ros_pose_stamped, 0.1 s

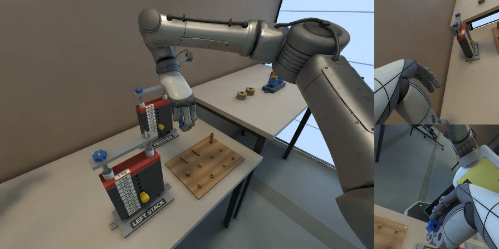R 530 -81 291, 0 1 -100, -96 -27 0, 20, tips 16 32 134, 26 68 135, 6 68 135, -11 46 60. L 535 418 372, -1 0 -100, -91 42 1, 62, tips 12 -12 134, 26 -90 135, 7 -90 135, -11 -43 71. Base. Head -11 36. Camera 141 -15 572, 79 -15 -59, -19 -98 0
right_pose: {position: {x: 0.5300, y: -0.0806, z: 0.2909}, orientation: {x: -0.798, y: 0.603, z: 0.003, w: 0.001}}
right_gripper: {position: 0.0199}
right_thumb: {thumb_x: 0.0155, thumb_y: 0.0320, thumb_z: 0.1340}
right_index: {index_x: 0.0255, index_y: 0.0678, index_z: 0.1352}
right_middle: {middle_x: 0.0060, middle_y: 0.0684, middle_z: 0.1350}
right_ring: {ring_x: -0.0108, ring_y: 0.0463, ring_z: 0.0602}
left_pose: {position: {x: 0.5353, y: 0.4185, z: 0.3719}, orientation: {x: 0.537, y: -0.844, z: -0.001, w: 0.004}}
left_gripper: {position: 0.0619}
left_thumb: {thumb_x: 0.0122, thumb_y: -0.0118, thumb_z: 0.1338}
left_index: {index_x: 0.0259, index_y: -0.0897, index_z: 0.1350}
left_middle: {middle_x: 0.0072, middle_y: -0.0900, middle_z: 0.1350}
left_ring: {ring_x: -0.0107, ring_y: -0.0432, ring_z: 0.0711}
base: {forward: 0.0000, left: 0.0000, turn_left: 0.000}
head: {pan: -0.191, tilt: 0.625}

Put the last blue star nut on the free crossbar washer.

right_pose: {position: {x: 0.5214, y: -0.0560, z: 0.3082}, orientation: {x: -0.845, y: 0.535, z: 0.004, w: 0.000}}
right_gripper: {position: 0.0054}
right_thumb: {thumb_x: 0.0156, thumb_y: 0.0502, thumb_z: 0.1288}
right_index: {index_x: 0.0237, index_y: 0.0581, index_z: 0.1323}
right_middle: {middle_x: 0.0058, middle_y: 0.0598, middle_z: 0.1318}
right_ring: {ring_x: -0.0108, ring_y: 0.0459, ring_z: 0.0603}
left_pose: {position: {x: 0.5351, y: 0.4187, z: 0.3721}, orientation: {x: 0.537, y: -0.844, z: -0.001, w: 0.004}}
left_gripper: {position: 0.0615}
left_thumb: {thumb_x: 0.0117, thumb_y: -0.0116, thumb_z: 0.1338}
left_index: {index_x: 0.0259, index_y: -0.0896, index_z: 0.1350}
left_middle: {middle_x: 0.0072, middle_y: -0.0907, middle_z: 0.1349}
left_ring: {ring_x: -0.0108, ring_y: -0.0432, ring_z: 0.0707}
base: {forward: -0.0001, left: -0.0001, turn_left: 0.000}
